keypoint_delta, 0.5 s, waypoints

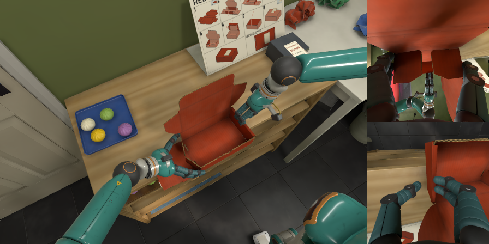R 183 656 372, -23 97 -1, -85 -20 -49, 25, tips 0 -22 145, 12 19 144, -12 21 146. L -16 698 258, 70 56 45, -45 -14 88, 126, tips 0 79 144, 12 -74 146, -12 -77 145. Base. Camera 1531, -4 88 48, 100 5 0

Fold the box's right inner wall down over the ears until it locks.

R499491498520502512490499494t500491500i500517506m500510500 L500499501500500501499501501t500501500i500499500m500499500
